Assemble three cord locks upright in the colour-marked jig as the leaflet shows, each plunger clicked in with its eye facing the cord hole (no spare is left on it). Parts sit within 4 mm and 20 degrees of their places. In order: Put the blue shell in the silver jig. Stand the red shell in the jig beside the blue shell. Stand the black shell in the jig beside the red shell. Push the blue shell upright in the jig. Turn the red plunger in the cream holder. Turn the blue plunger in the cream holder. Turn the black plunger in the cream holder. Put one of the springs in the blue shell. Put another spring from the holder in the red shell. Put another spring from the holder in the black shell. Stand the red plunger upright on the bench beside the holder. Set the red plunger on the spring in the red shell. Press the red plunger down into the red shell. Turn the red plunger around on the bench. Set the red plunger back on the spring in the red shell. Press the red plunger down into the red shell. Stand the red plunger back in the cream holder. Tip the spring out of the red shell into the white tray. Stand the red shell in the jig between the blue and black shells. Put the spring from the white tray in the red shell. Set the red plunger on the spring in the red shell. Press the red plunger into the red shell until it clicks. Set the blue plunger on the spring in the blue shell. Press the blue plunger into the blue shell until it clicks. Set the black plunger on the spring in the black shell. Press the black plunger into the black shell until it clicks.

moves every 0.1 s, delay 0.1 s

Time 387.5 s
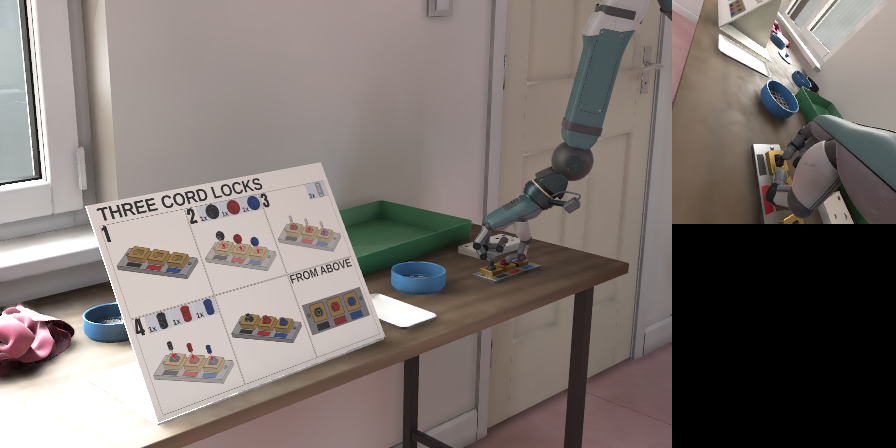C515 R577634665494600504400494505008t518531606i518564608m506543574e635499663

hold
hold
R500501501
hold
R500501501500501500500
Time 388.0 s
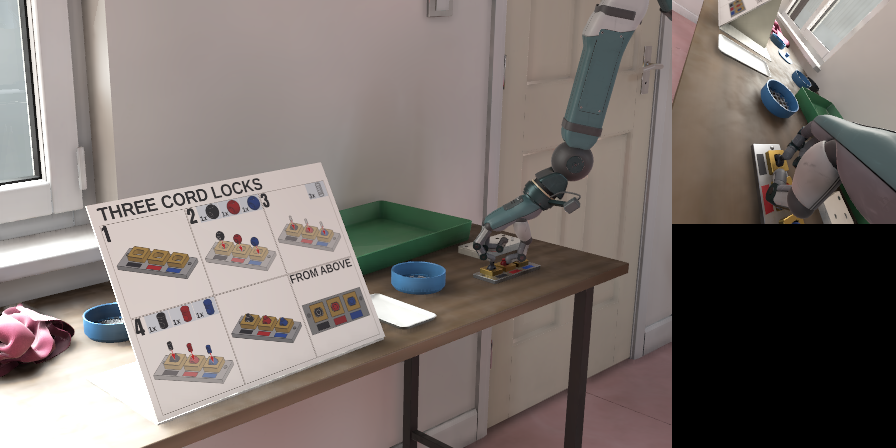C515 R577634665494600504400494505008t518531606i518564608m506543574e635499663

hold
R500500501
R500500501500500500500
hold
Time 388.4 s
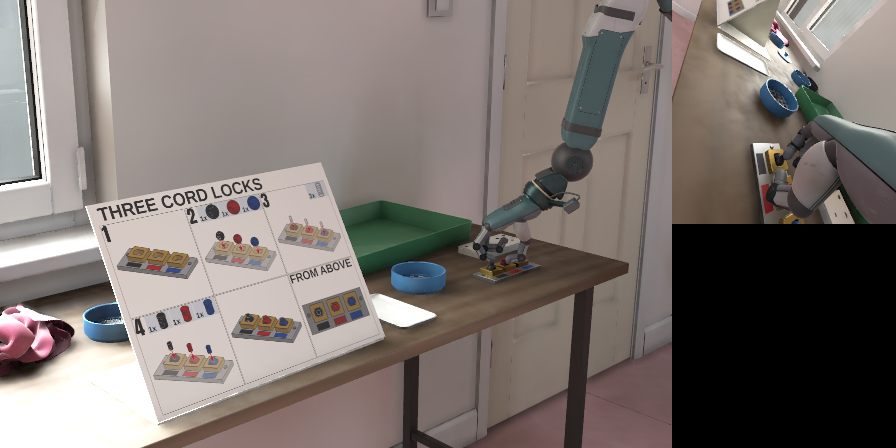C515 R577634666494600504400494505008t518531606i518564608m506543574e635499664

hold
R500501500
hold
R500501500
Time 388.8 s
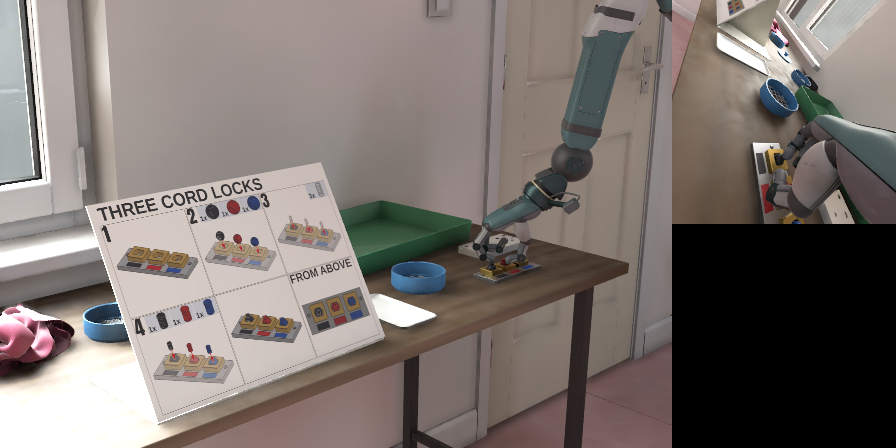C515 R577634666494600504400494505008t518531606i518564608m506543574e635499664

R500502500
Ri500499500
R500502500
R500503500i500500501
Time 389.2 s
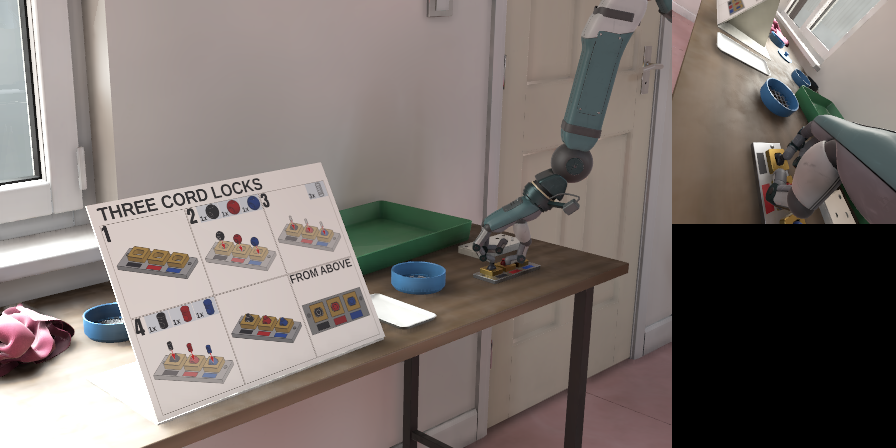C515 R577635666494600504400494505008t518531606i518563607m506543574e635499664

hold
R500503501
R500504501
R500504501i499501502
